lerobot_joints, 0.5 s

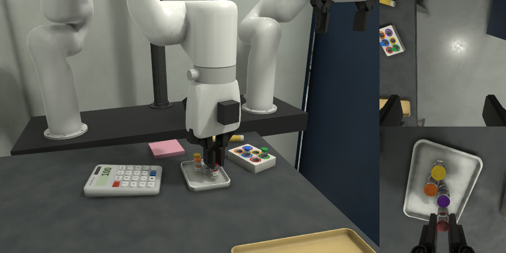R joints 61 27 -26 111 16 46 -167, 489 -5 815, 0 0 -100, -22 97 0, 13. L joints 88 -47 -58 119 -38 90 -140, 447 292 1045, 0 0 -100, 0 100 0, 89. Camera 993 -194 1084, -90 25 -36, 28 96 -2
{"right_j1.pos": 61.3, "right_j2.pos": 26.7, "right_j3.pos": -26.1, "right_j4.pos": 111.2, "right_j5.pos": 15.9, "right_j6.pos": 45.7, "right_j7.pos": -166.6, "right_grip.pos": 15, "left_j1.pos": 87.7, "left_j2.pos": -46.5, "left_j3.pos": -57.7, "left_j4.pos": 119.2, "left_j5.pos": -37.9, "left_j6.pos": 90.1, "left_j7.pos": -139.8, "left_grip.pos": 100}

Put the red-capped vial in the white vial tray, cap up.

{"right_j1.pos": 60.8, "right_j2.pos": 27.4, "right_j3.pos": -25.6, "right_j4.pos": 111.6, "right_j5.pos": 16.3, "right_j6.pos": 44.5, "right_j7.pos": -166.9, "right_grip.pos": 0, "left_j1.pos": 87.7, "left_j2.pos": -46.5, "left_j3.pos": -57.7, "left_j4.pos": 119.2, "left_j5.pos": -37.9, "left_j6.pos": 90.1, "left_j7.pos": -139.9, "left_grip.pos": 100}
